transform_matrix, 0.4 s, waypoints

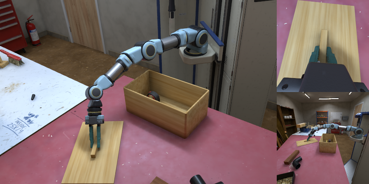R 756 -756 28, 62 -8 -78, -14 -99 -1, 20. Camera 1618 -561 896, -82 3 -57, 9 99 -8
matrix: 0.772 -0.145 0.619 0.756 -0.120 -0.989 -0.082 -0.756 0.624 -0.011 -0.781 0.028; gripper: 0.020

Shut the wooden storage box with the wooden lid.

matrix: 0.768 -0.146 0.623 0.756 -0.124 -0.989 -0.080 -0.756 0.628 -0.016 -0.778 0.037; gripper: 0.000
